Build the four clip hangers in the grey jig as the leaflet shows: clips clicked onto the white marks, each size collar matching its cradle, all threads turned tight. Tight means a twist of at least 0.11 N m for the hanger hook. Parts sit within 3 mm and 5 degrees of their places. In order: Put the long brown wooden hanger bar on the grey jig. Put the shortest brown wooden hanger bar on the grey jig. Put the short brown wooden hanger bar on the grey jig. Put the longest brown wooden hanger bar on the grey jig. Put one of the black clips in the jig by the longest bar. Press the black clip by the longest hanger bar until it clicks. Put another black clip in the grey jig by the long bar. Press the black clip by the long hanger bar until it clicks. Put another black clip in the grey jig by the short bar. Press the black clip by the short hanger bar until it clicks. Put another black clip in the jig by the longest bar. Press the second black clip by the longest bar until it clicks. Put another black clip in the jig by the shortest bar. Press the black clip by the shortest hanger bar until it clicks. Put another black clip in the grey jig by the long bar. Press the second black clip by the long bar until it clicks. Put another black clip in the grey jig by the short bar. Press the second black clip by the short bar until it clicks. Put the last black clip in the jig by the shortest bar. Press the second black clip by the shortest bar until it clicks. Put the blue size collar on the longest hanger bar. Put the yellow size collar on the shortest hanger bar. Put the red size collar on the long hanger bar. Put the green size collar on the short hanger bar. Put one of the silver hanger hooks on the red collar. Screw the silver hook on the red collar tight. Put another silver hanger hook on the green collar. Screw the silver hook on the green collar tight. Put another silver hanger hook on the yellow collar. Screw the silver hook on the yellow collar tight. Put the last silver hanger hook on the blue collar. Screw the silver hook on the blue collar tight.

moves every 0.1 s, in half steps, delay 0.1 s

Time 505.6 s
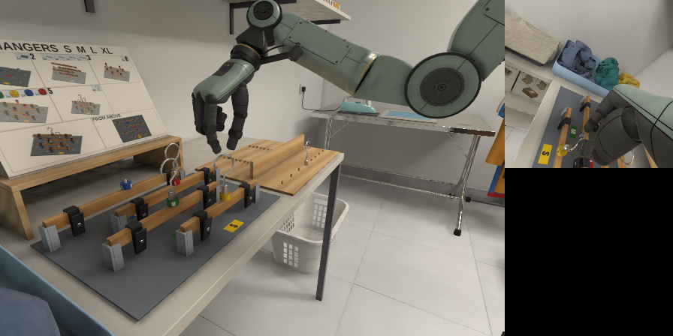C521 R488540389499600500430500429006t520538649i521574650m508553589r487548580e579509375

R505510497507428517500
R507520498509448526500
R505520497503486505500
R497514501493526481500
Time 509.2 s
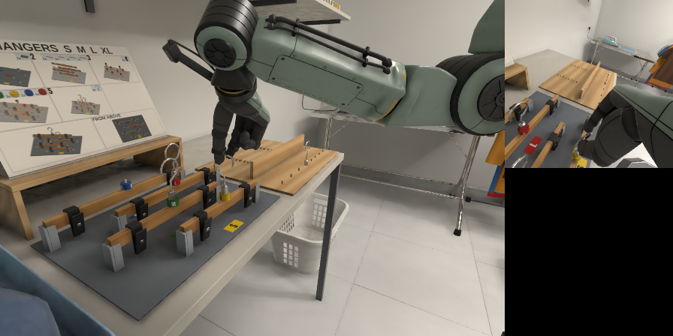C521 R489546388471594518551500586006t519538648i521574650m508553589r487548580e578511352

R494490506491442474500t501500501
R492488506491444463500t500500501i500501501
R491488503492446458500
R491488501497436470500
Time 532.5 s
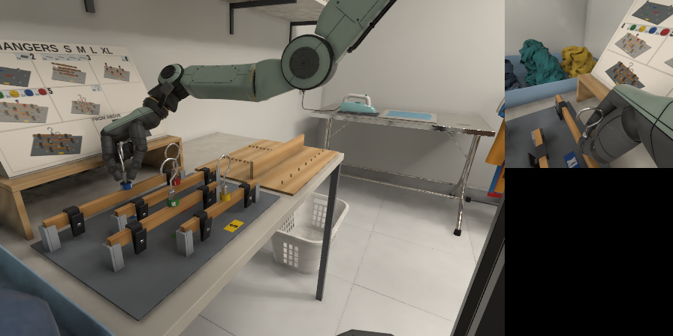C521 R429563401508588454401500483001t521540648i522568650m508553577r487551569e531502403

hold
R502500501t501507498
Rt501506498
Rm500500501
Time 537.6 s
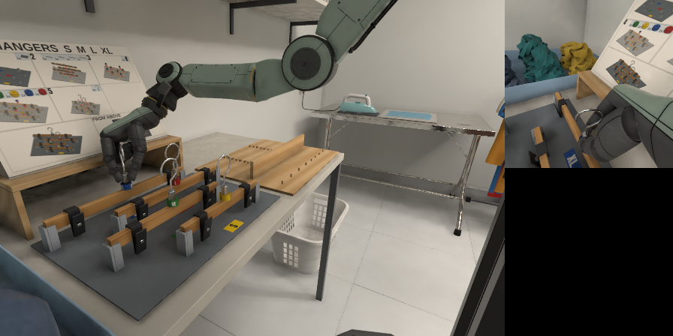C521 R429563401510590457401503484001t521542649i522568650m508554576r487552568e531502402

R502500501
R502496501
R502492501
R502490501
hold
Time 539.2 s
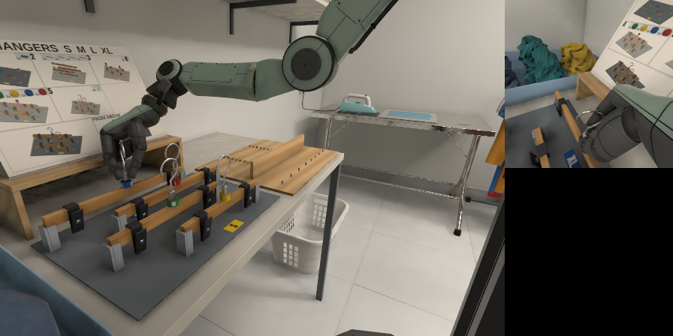C521 R429562401510590457401503484001t520541649i522568650m508554576r487552568e532502402

R499502502
R499500502t500500499i500500499
Rt500499500i500501500
Rt500495500i499505500m500500501r500500501
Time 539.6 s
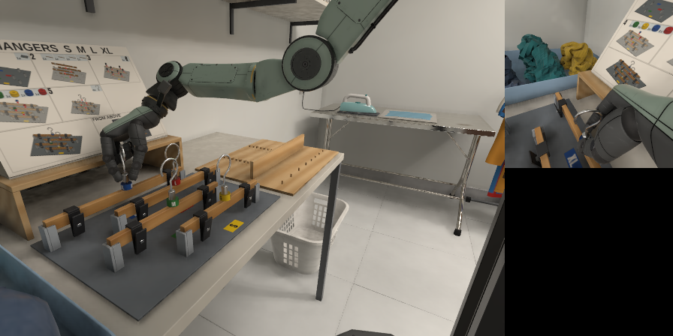C521 R429563401510590457401503484004t520539649i521570650m508554576r487552568e531502402

Rt500492500i499510499m500501504r500498505
Rt500494500m500498508r500497508
Rt499498500i499505500m500498509r500497508
Rr500499506
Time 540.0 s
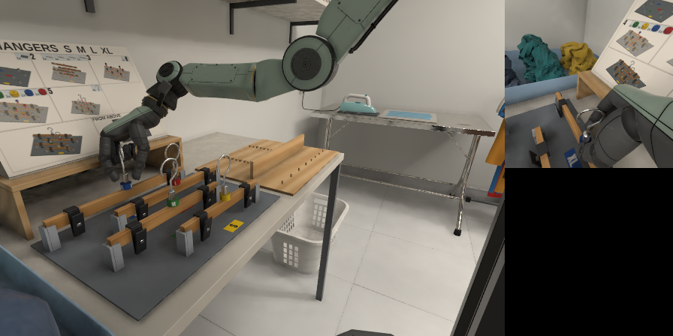C521 R429563401510590457401503484015t520532649i521580649m508553582r487549574e532502402

R500496500t500504500m499500506r500500504
R498480506t500505500i500496500
R496462511i501494500
R495442517t500501500i500499500m500500501
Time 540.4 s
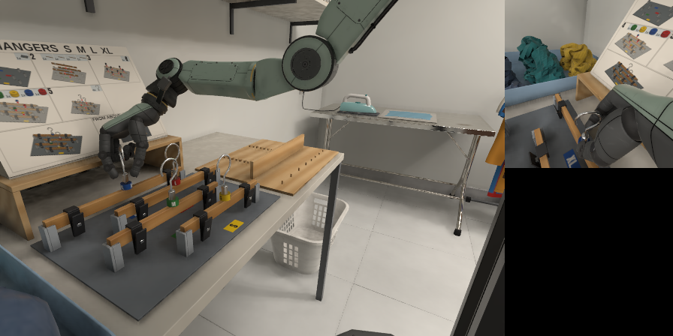C521 R429560402510590457401503484010t520536649i520578650m508552589r487548579e532502402

R496430520502500501500t500505499i500495499m500500499r500500499
R499432510515504500500t500501500i500498500m500500501r500500501
R501440498527510502500t500503499i500496499m500500499r500500499
R504452482537514503500t500507498i501492498m500500497r500500497
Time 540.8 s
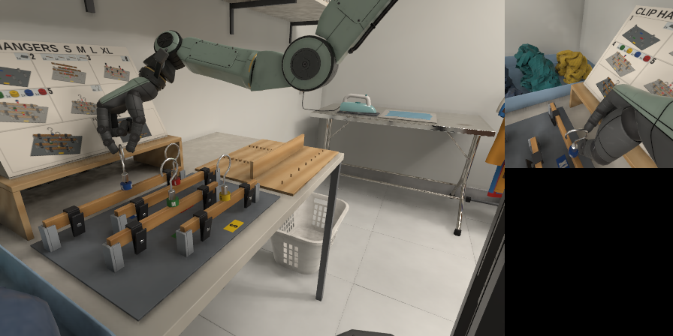C521 R428546405508593464401503487005t520539648i521574650m508552589r487548580e532502403

R507468471545518504500t500499500i500501500m500500501r500500501
R508478469544518506500m500500502r500500502
R508486475536514505500r500500502
R504492487522508503500
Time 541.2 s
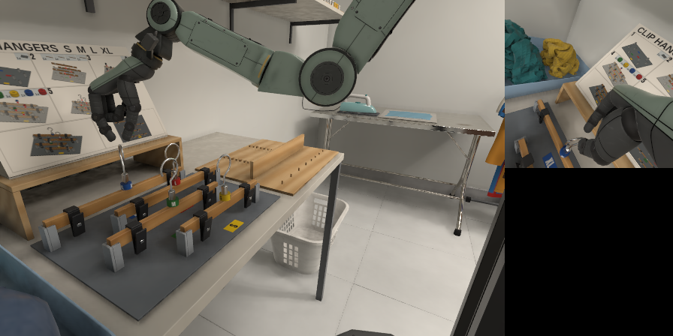C521 R429539401501600493400501501005t519540648i521574650m508552590r487548580e538508392

R499498496510502501500
hold
hold
R501502498
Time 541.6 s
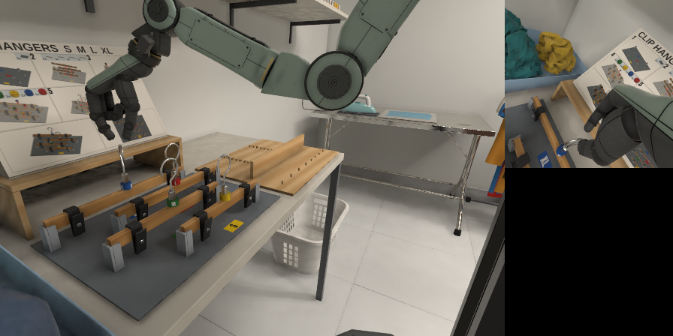C521 R429538401500600500400500503006t519539648i521574650m508552590r487548580e539509389

R500516500
R500530500499502502500
R502528501499514502500
R502520501500530500500
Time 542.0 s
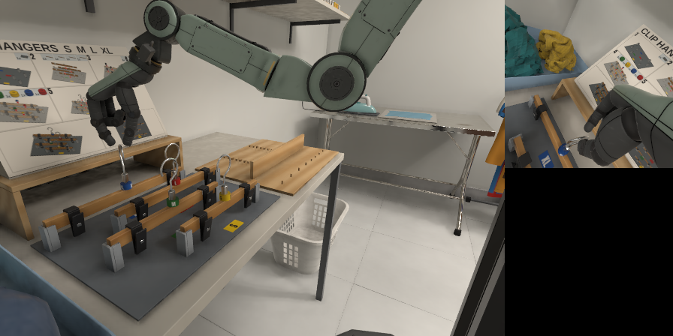C521 R429543401500600500400500505006t519539648i521574650m508552590r487548580e540510389

R500510500500548500500
R499504497500560500500
R501500498500566500500
R500500500502568501500
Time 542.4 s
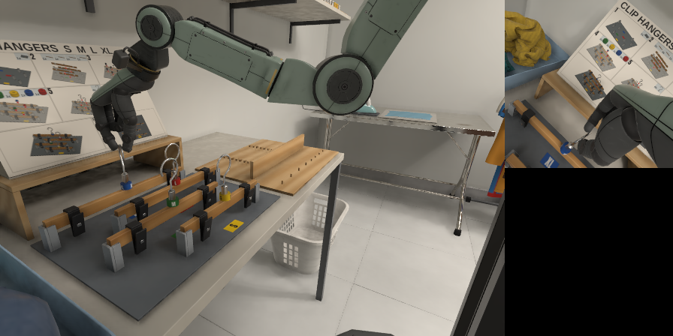C521 R430545401500600499409500542006t519538648i521575650m508552590r487548580e542511385

R500500500503568499500
R500500500501570498500
R500502500501574498500
R500500500501576498500i500500501
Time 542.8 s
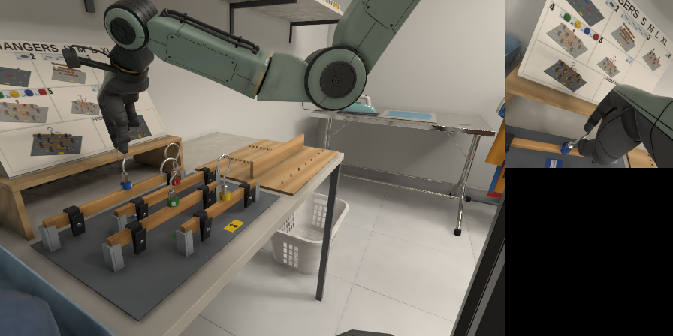C521 R430545401499600499443501582006t519538648i521575650m508552590r487548580e536508380

R498500499503578499500
R500500500503580499500
R503500499500578506500t501500501
R505498497501574517500
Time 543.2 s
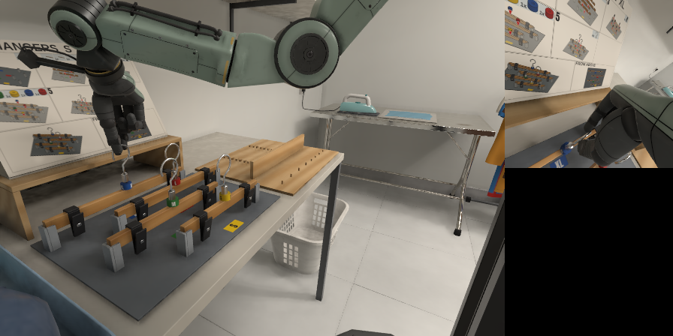C521 R430545401498600500499500600007t519538648i521575651m508552590r487548580e522499376

R506498495504570520500i499499499
R506500495507566517500
R503500499505544510500
R500498500503518505500t501501499
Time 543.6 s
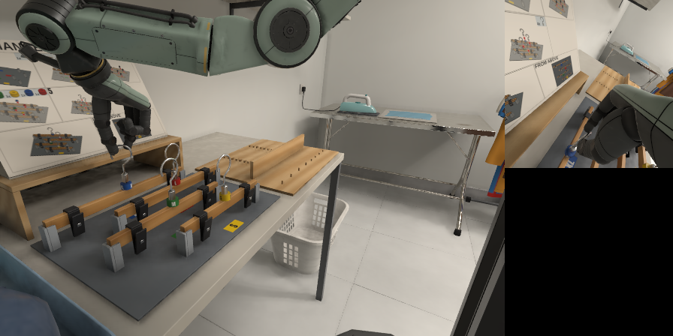C521 R430545400485599508548500588007t519537649i521574650m508552590r487548580e514491374

hold
hold
R497494503495472490500
R494490505492446481500
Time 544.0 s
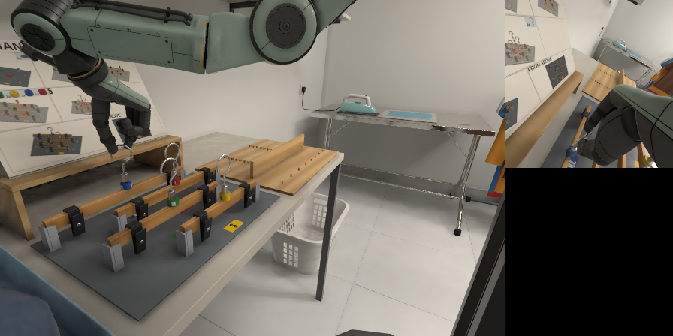C521 R430545400485599508549500587007t520538649i521574650m508553590r487548580e513490373

R496488505492434479500
R497488503496432480500t499500500
R497488501500428487500
R498488499499424496500
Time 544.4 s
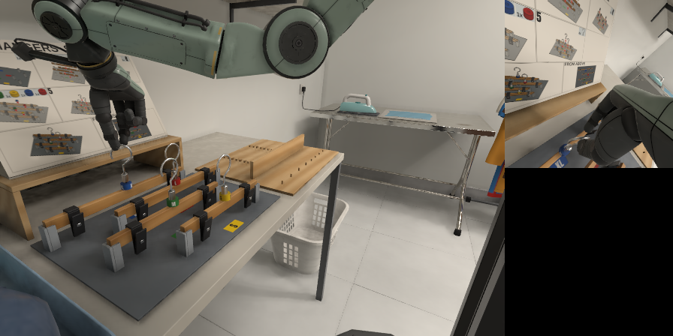C521 R429542401499600500501500600006t520538648i521574650m508552590r487548580e518495375

R502488501500424500500
R502490501499424502500
R502494501499424502500
R499498502499424502500
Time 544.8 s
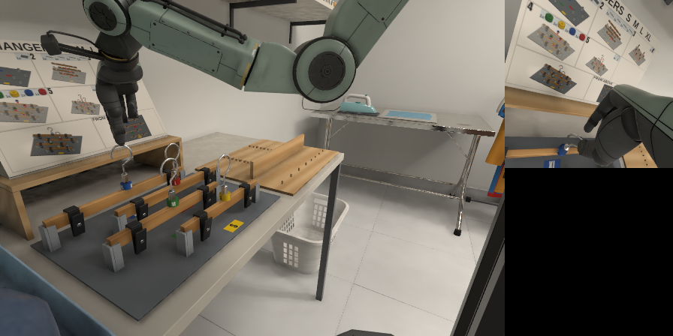C521 R429540401501600500445501583006t519538648i521574650m508552590r487548580e530505378

R500500500499426502500
R500500500497428501500
R500502500497432501500
R500502500497432501500
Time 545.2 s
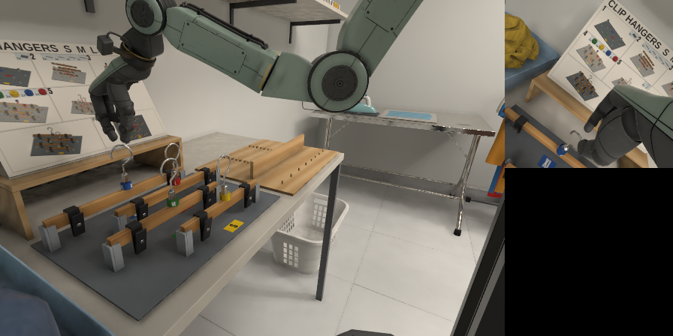C521 R429539401501600500409501541006t519538648i521574650m508552590r487548580e539509384

R500502500497432501500
R499500502497432501500
R500500500498432499500
R500500500496430499500
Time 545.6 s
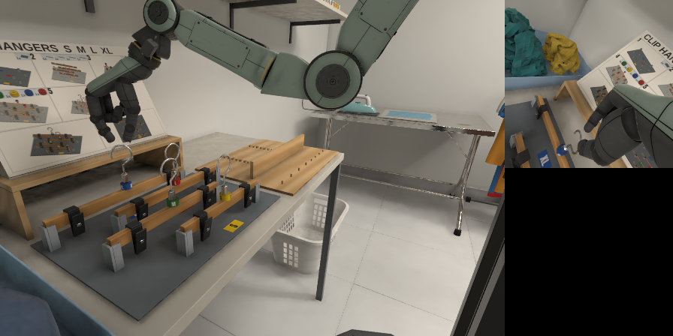C521 R429540401500600501400501490006t519538648i521574650m508552590r487548580e539509389

R500500500496428499500
R499500502498426499500
R500500500498424499500
R500500500496422499500
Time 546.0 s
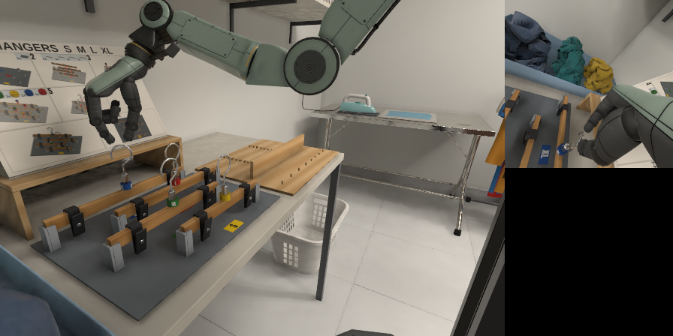C521 R429540401500600501421501439006t519538648i521574650m508552590r487548580e531503397

R500498500496424499500
R500502500498428499500
R501512498499438497500
R501520498499456497500
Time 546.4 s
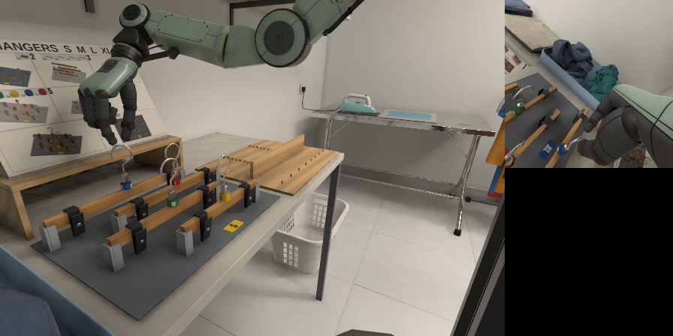C521 R429541401500600500466500406006t519538648i521574650m508552590r487548580e518491403

R500518500498494499500
R502514501500528500500
R502508501500552500500
R502502501500564500500
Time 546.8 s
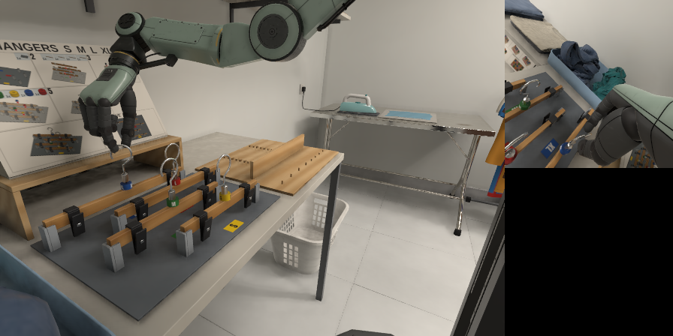C521 R429544401501600500463500407006t519538648i521574650m508552590r487548580e515488404

R502502501500572500500
R501502498502576501500
R501502498502576501500t501500500
R500502500500574500500
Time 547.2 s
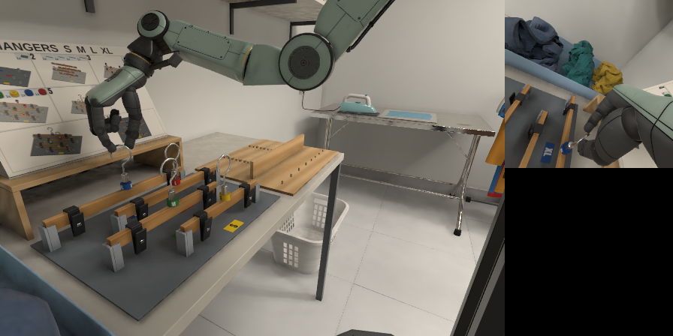C521 R429545401501600500420500440007t519538649i521574650m508553590r487548580e529502398

R500502500500572500500
R500502500502570501500
R500502500502568501500
R500500500503566499500
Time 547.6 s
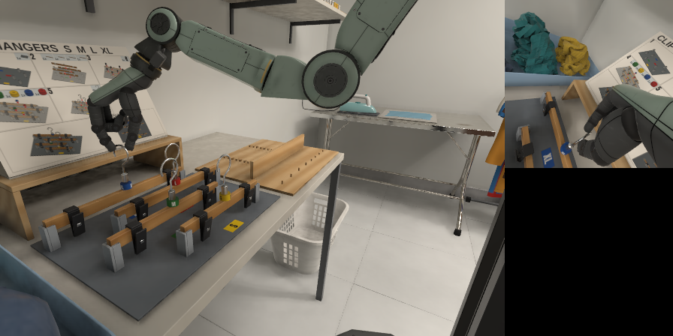C521 R429545401501600499400500491007t519538649i521574650m508553590r487548580e539509391

R500500500503566499500
R500502500503566499500
R500502500503566499500
R500500500503568499500
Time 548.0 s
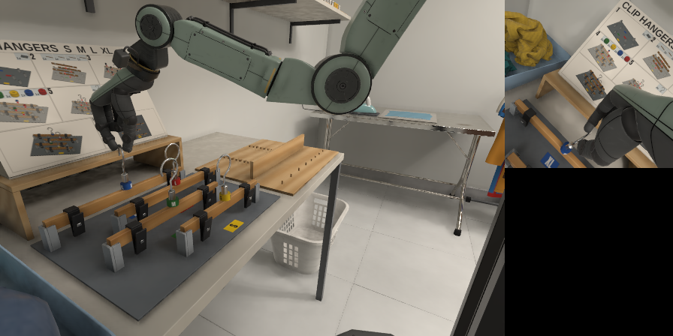C521 R429545401501600499409501541007t520538649i521574650m508553590r487548580e541510385

R500500500503568499500i500501500
R500502500503570499500
R500502500503574499500
R500500500503576499500
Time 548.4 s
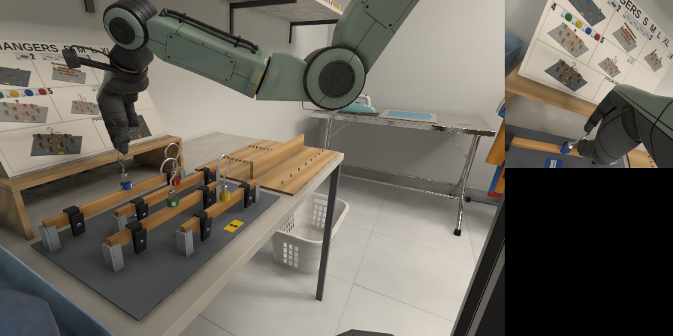C521 R429545401500600499442501582007t520538649i521574650m508553590r487548580e536508380

R500500500501578498500
R500500500501580498500t500501500
R503500499501576504500
R503500499502572513500
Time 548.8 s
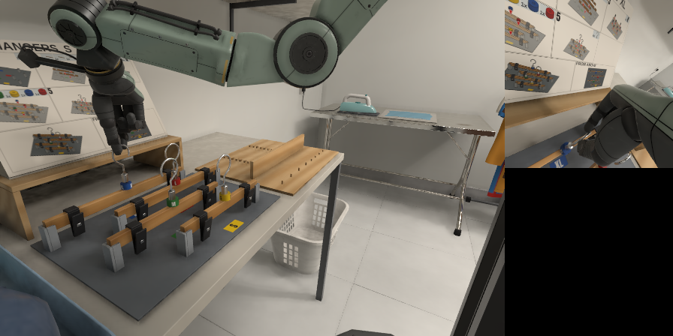C521 R429545401499600500498500600007t519538649i521575650m508553590r487548580e522498376

R505500497505568518500
R506500495507566519500
R503500497506548513500i499500501
R501500498503520505500
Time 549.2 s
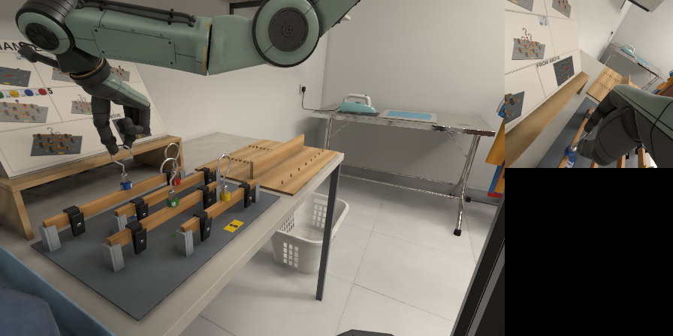C521 R430545400486599507547500588007t519538649i521575650m508553590r487548580e514491374

R500500500
Rt501501500
Ri500499499
R499496502497484495500i500498499
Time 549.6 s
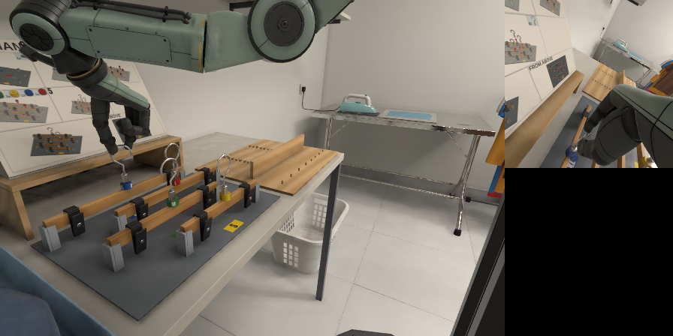C521 R430545400486599508551500586007t519538649i521575651m508552590r487548580e512489374

R496492505494456486500
R496488505493438481500
R499488504495432482500i500501500
R497488501499430485500
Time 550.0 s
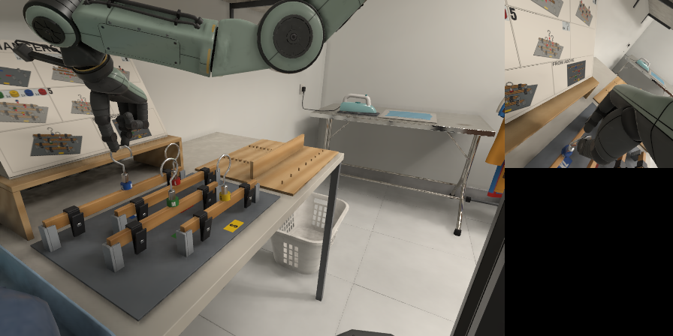C521 R430543401495600501518500598006t520538649i521573650m508552590r487548580e516493375

R498488499501426492500
R500488500501424498500t500499500
R502490501499424502500
R502492501499424502500
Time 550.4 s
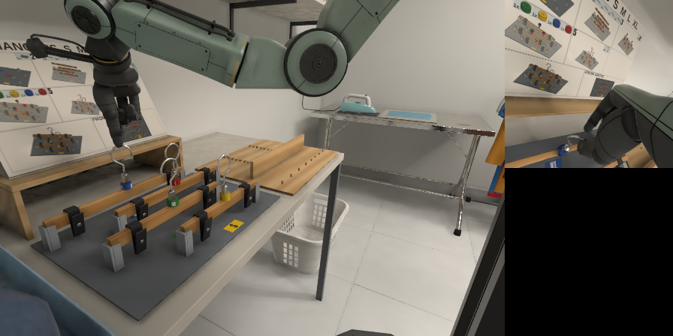C521 R429541401501600500462500593006t520538649i521574650m508552590r487548580e527502377

R500496500499424502500
R500500500497426501500
R499502502497428501500
R499502502499430502500
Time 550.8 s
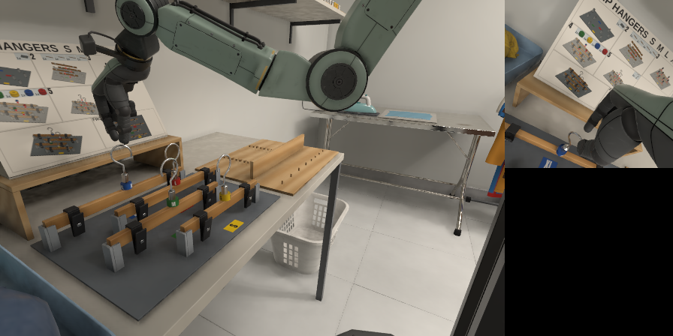C521 R430540401501600500418501557007t520538649i521574650m508552590r487548580e537509382

R500500500499432502500
R500500500498432499500
R500500500498432499500
R500500500497432501500
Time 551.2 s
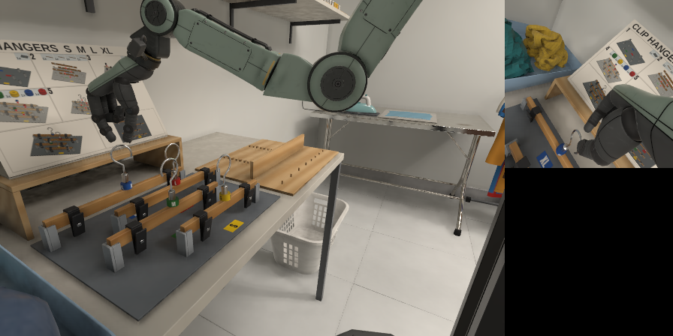C521 R429540401500600501400500508007t520538649i521574650m508552590r487548580e540510387

R500502500496430499500
R500500500496428499500
R500500500496426499500
R498500499498424499500
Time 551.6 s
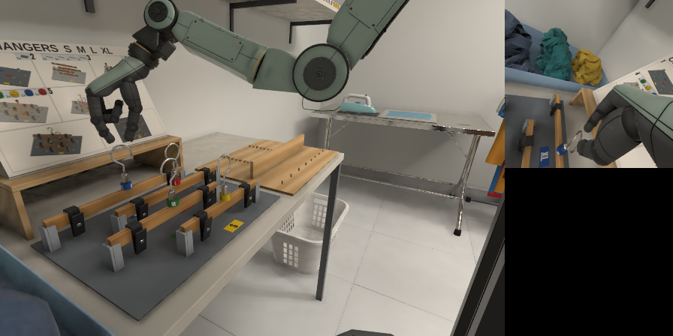C521 R430540401500600501411500455007t520538649i521574650m508552590r487548580e535506394

R498500499498422499500
R500500500499422497500
R500500500499424497500
R500510500499432497500
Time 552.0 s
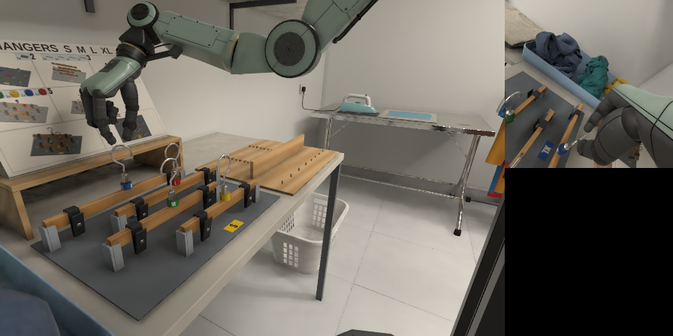C521 R429540401499600501451501413007t520538649i521574650m508552590r487548580e522496401

R500520500498450499500
R502520501498488499500
R503514499499526497500
R503508499501552498500
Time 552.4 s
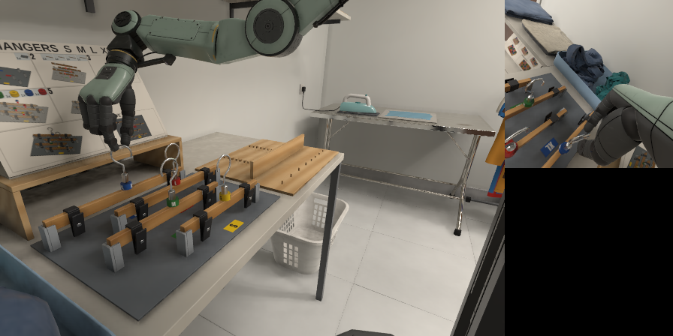C521 R429544401500600500472500404007t520538649i521574650m508552590r487548580e513486404

R500502500502564501500
R502502501499570502500
R500502500499574502500
R500502500500576500500t500501500
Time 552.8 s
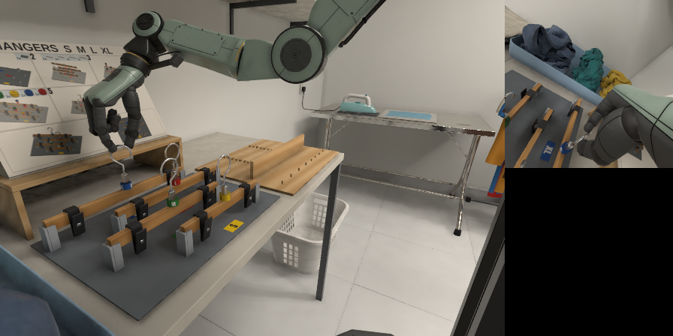C521 R429545401500600500430500429007t520537649i521574650m508552590r487548580e525498400

R500502500500574500500
R503502499502570501500
R501502498502568501500
R500502500502568501500
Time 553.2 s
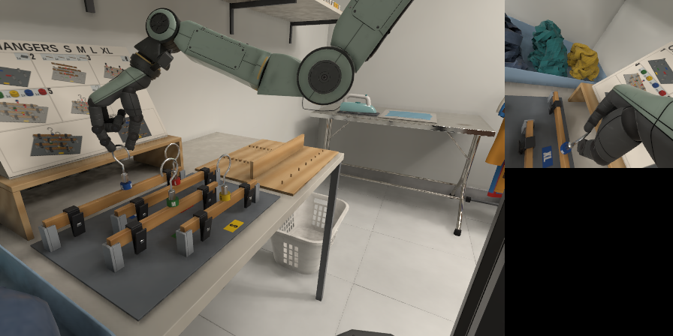C521 R429545401501600499405500470007t519538649i521575650m508552590r487548580e537507393

R499502502502568501500
R500502500502566501500
R500500500502566501500
R502500501503566499500i499499500
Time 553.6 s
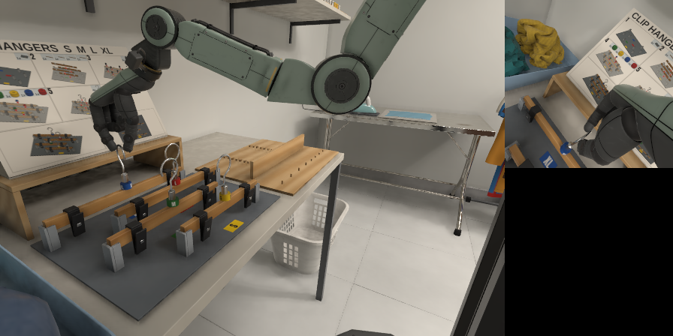C521 R429545401500600499404500527007t519538649i521575650m508552590r487548580e542511387

R502500501501566498500
R500500500500568500500
R498502499503568499500
R499502497503572499500i500500499
